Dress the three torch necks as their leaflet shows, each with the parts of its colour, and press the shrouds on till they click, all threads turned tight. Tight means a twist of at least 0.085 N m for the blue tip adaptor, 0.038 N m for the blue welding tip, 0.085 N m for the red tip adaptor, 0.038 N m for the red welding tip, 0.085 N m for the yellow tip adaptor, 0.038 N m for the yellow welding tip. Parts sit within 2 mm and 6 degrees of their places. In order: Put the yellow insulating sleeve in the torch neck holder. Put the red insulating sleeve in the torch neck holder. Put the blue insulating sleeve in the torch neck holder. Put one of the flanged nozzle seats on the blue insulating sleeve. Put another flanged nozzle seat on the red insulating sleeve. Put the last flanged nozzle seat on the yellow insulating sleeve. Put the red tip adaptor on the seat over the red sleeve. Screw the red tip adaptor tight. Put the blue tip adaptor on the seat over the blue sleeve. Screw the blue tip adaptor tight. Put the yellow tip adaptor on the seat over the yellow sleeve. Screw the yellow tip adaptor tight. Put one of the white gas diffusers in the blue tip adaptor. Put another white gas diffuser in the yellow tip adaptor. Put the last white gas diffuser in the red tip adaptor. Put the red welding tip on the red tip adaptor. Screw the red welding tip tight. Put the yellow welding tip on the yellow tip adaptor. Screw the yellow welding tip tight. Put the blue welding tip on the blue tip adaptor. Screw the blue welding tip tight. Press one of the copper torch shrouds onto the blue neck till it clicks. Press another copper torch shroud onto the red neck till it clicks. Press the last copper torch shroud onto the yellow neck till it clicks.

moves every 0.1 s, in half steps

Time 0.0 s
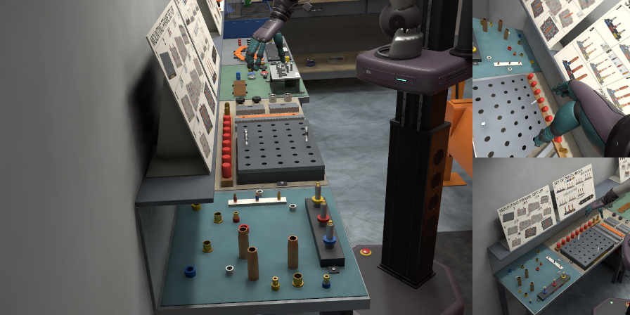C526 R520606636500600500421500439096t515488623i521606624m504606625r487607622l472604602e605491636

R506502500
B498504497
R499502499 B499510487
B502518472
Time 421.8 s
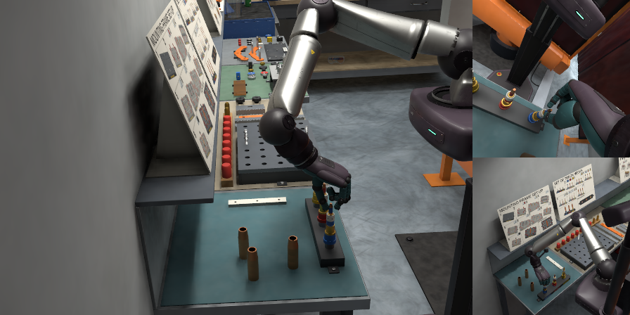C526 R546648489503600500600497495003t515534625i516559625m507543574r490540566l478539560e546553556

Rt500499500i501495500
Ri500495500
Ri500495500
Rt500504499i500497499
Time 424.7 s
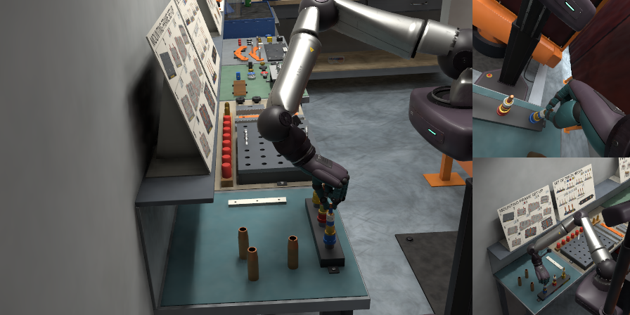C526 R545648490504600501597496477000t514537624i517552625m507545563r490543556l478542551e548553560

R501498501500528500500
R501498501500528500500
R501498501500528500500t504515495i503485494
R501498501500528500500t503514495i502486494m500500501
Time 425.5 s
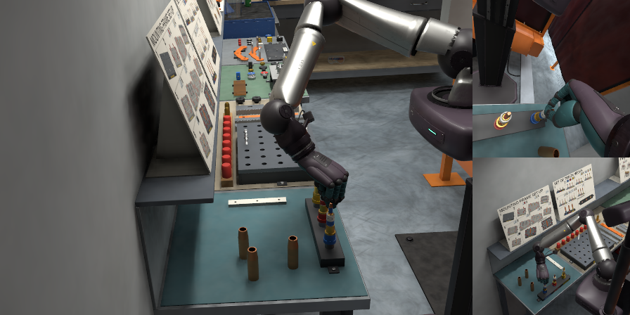C526 R546648490506600500585495447000t517541623i518550624m507545563r490543556l478542551e552551567

R504498502501528501500t501520492i503480490
R504498502500528500500t501522489i503477487
R504498502500528500500t502525487i504474485
R503498500500528500500t502521490i504478488
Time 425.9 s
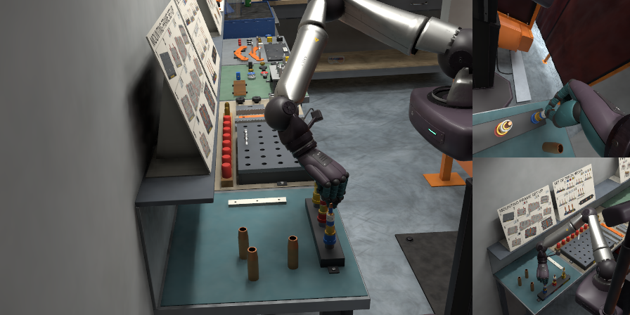C526 R546648490505600500575496434000t516541623i517550625m507545563r490543556l478542551e554549570

R503498500501528499500t501518492i503481490
R503498500501528499500t501510496i502489495m500500499
R503498500501528499500
R503498500500528500500i501488495
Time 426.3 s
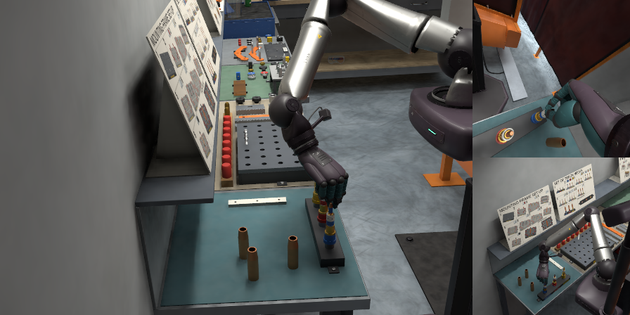C526 R546647490506600500565496424000t516541623i519550625m507545562r490543556l478542551e557548573

R503500500500528500500
R504500502500526500500m500500501
hold
hold
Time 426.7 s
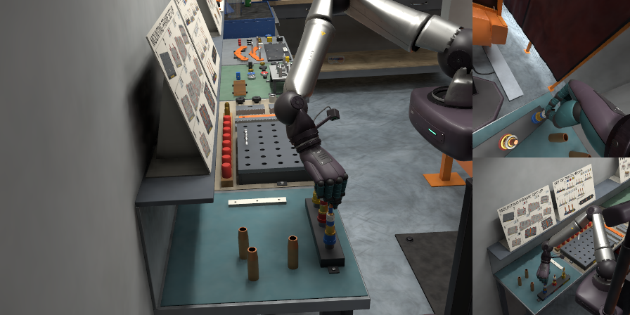C526 R547648490506600499552496415000t516541623i517550625m507545563r490543556l478542551e559546575

Rt501511496
Rt501514495i503484493
Rt502517494i504482492
hold
Rt502517493
Ri504481491
Rt502517493
hold
Rt501510496i502488495m500499502r500500502l500499501
Rt500497499i500503499m500499506r500498506l501497503
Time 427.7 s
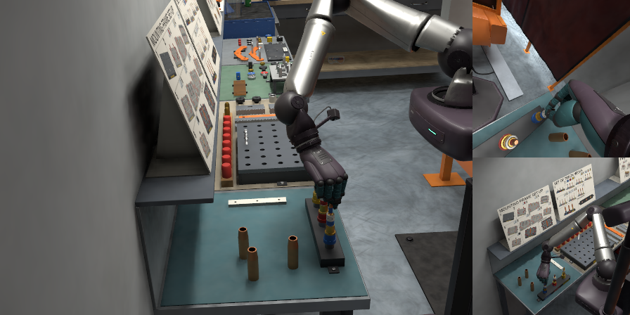C526 R546648490506600499552496415000t515541623i517550625m507545564r490543557l478541551e559546576

Rt500487501i499515501m499498510r500498505l501498507
Rt500486501i498516500m499500507r500498507l501499505
Ri498515501m500500502l500500503
Ri499506500m500500502r500500504l500500502
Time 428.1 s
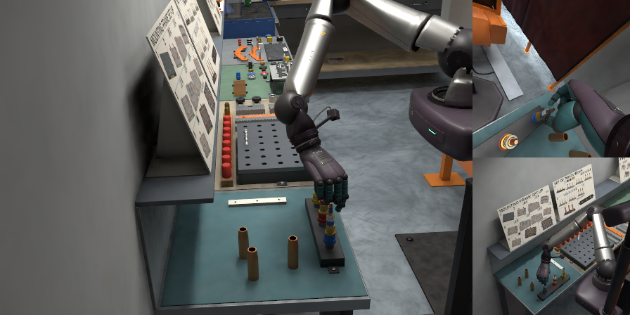C526 R546648490506600499552496415013t515527624i515566625m506544571r490540564l479539557e559546576

Rm500500502
Rl500500502
Rm500500501
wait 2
R503498500500488500500
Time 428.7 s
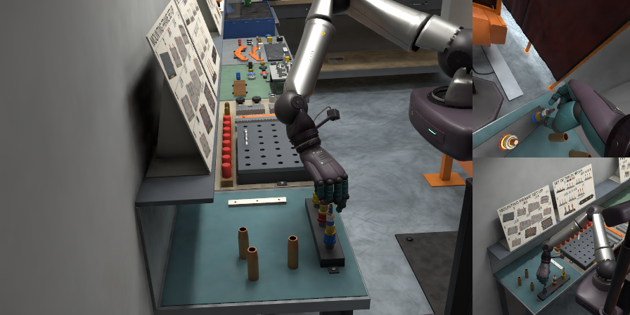C526 R546648490506600499552496415014t515526624i515567625m506544574r490541566l478539559e559546576

R504498499499464501500
R504498496497440503500
R504500493497426503500
R503500494497422503500
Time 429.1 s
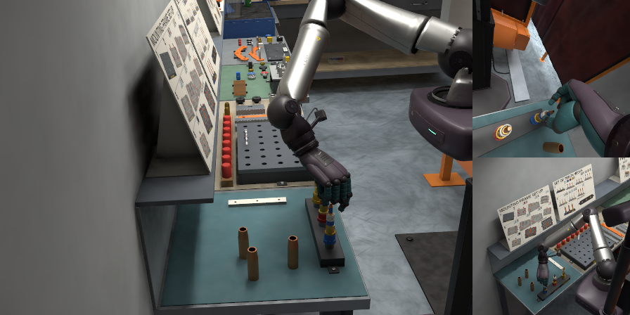C526 R547648490505600500577496436014t515526624i515567625m506544574r490541566l478539559e555549572

R504500496499420501500
R504498499499420501500
R504498499499420501500
R503498500499420501500
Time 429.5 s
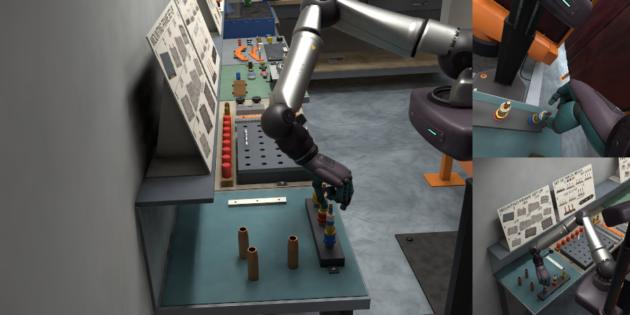C526 R547647489504600500596496472014t515526624i515567625m506544574r490541566l478539559e549552562

R504498499499432501500
R503500500499456501500
R503500500
R501500501
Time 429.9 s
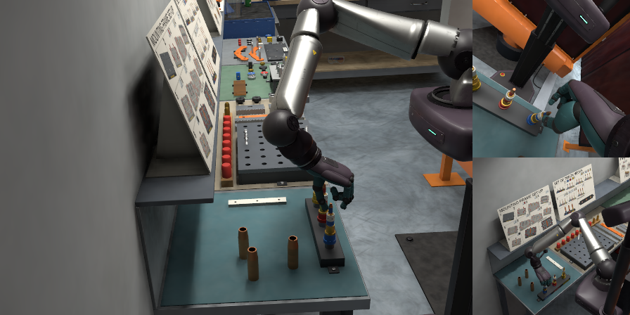C526 R547648489503600500600497503014t515526624i515567625m506544574r490541566l478539559e546553555

hold
hold
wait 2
Rt500505500i500496500
hold
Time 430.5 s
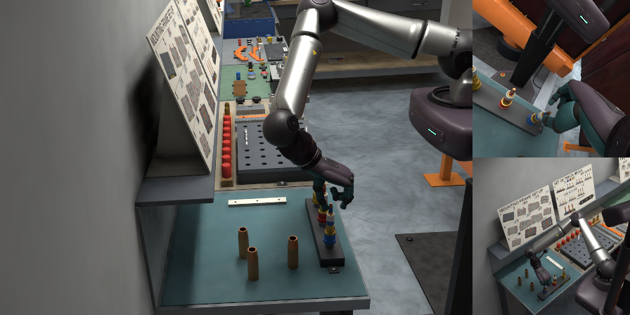C526 R547648489503600500600497503012t515528624i515566625m506544574r490541566l478539559e546553555

Ri500495500
R503498500t500499500i500495500
R503498500i501495500
Ri501495500
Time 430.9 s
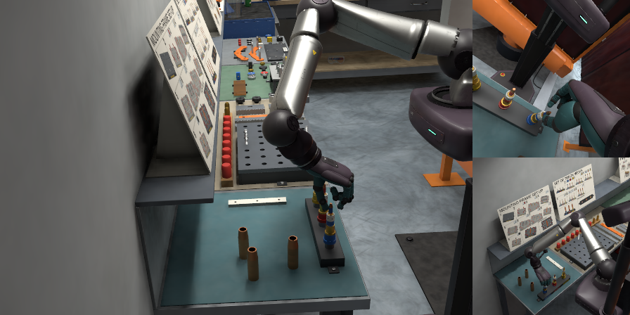C526 R547647489503600500600497503010t515527625i516560625m506544574r490541566l478539559e546553555

Ri501495500
Ri500495500
Ri500495500
Ri500495500
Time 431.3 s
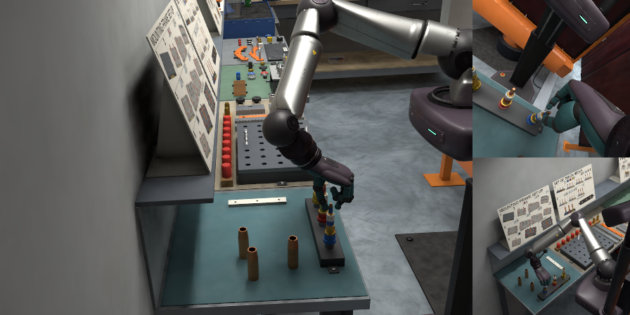C526 R547647489503600500600497503008t515527625i516555626m506544574r490541566l478539559e546553555

Rt500505499i501497499
Rt501516496i502488495m500500498r500500498l501500499
Rt502526492i504478489m500500497r500500497l501500497
Rt503533487i505474484m500500497
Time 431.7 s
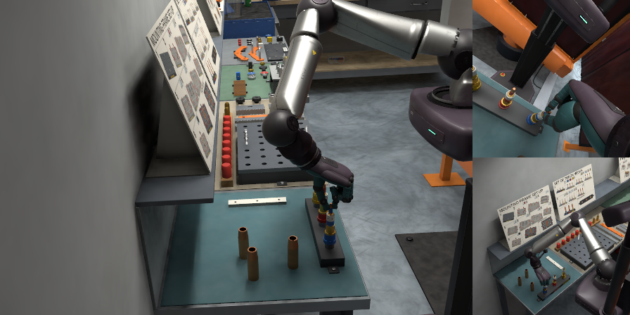C526 R547648489503600500600497503000t515530624i517548625m506544572r490540564l479539557e546553555

Rm500500497r500500497
Rt504532487i505474485m500500497r500500497l501500498
Rm500500497l501501498
R503498500m500500497r500500497l500501498
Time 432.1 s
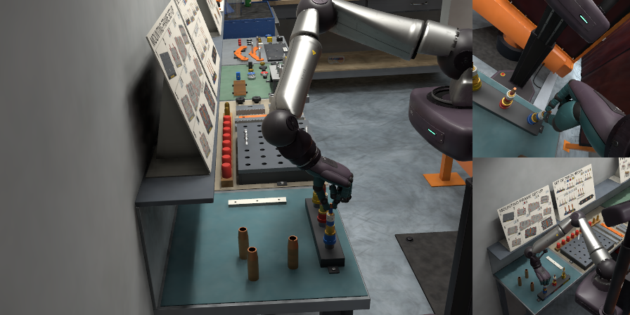C526 R547648489503600500600497502000t515532624i517548624m506544568r490540561l479540555e546553555

Rm500500497l500500498
Rm500500497r500500497l500500498
hold
Rm500501497r499501498l500501498
R503498500
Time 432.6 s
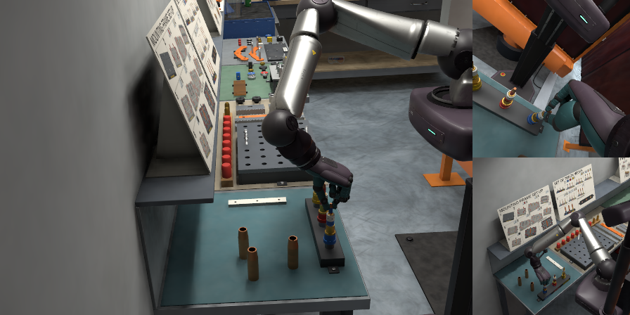C526 R547648489503600500600497502000t515532624i517548625m506544564r490540558l479540552e546553555

hold
Rr500501499l500501499
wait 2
R503498500500504500500r500502499
R503498500501512499500
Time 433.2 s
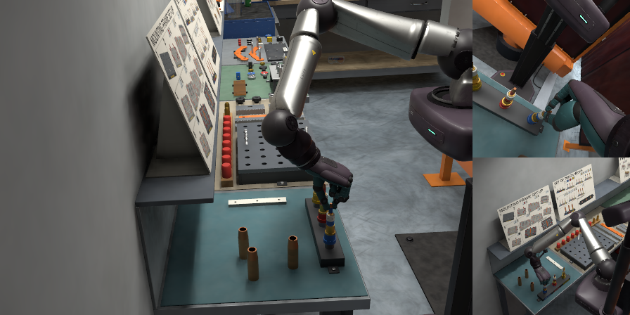C526 R547648489503600500600497501000t515532624i517548625m506545563r490543556l478542551e546553555

R503498500501520499500
R501498501501526499500
R503498503500528500500
R503498503500528500500t504528488i505476486
